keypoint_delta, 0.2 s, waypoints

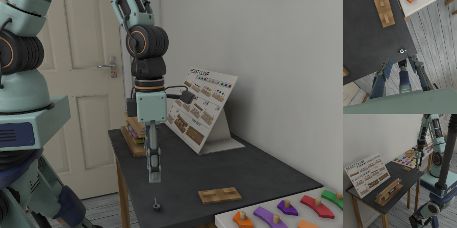R -50 279 558, -1 100 0, 15 1 -99, 54. Base. Camera 386, -1 26 96, 100 3 0

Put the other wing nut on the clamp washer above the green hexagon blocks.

R502534493495500498505500500
